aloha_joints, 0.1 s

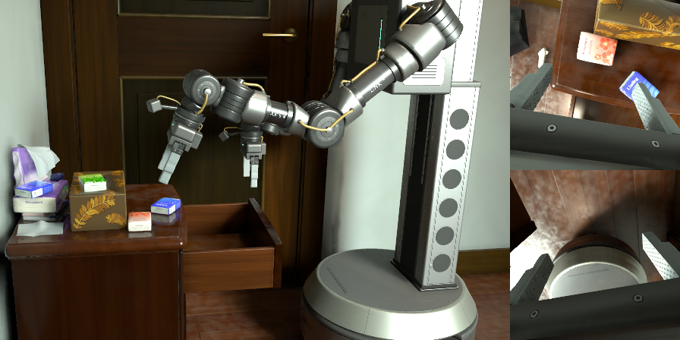R joints 13 -5 -23 98 1 -112 23, 456 -98 578, 0 0 -100, 0 -100 0, 110. L joints 47 3 9 67 1 -90 -12, 741 337 729, 41 -1 -91, -3 -100 0, 98. Torso joints 576. Camera 801 1627 1092, -20 -94 -27, -98 20 3
[0.813, 0.057, 0.158, 1.172, 0.013, -1.571, -0.207, 0.89, 0.221, -0.089, -0.393, 1.710, 0.011, -1.948, 0.393, 1.00, 0.576]

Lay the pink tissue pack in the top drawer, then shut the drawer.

[0.815, 0.057, 0.157, 1.178, 0.015, -1.579, -0.208, 0.89, 0.221, -0.089, -0.393, 1.718, 0.010, -1.956, 0.393, 1.00, 0.551]
